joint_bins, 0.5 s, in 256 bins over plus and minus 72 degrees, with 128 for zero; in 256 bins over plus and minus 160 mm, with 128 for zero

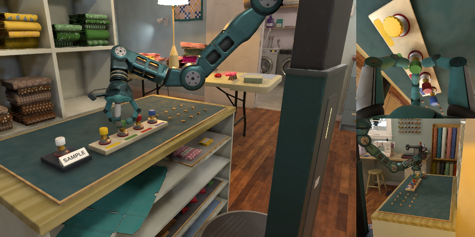R joints -45 37 77 42 -109 104, 376 389 845, 0 0 -100, 73 -69 0, 30, tips 0 -23 137, 20 12 136, -20 12 136. Torso joints 623. Base. Camera -338 844 1145, 66 -68 -32, -72 -69 -1

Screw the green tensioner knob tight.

127 120 141 120 145 156 13 128 131 126 123 125 125 133 125 125 128 128 128 128
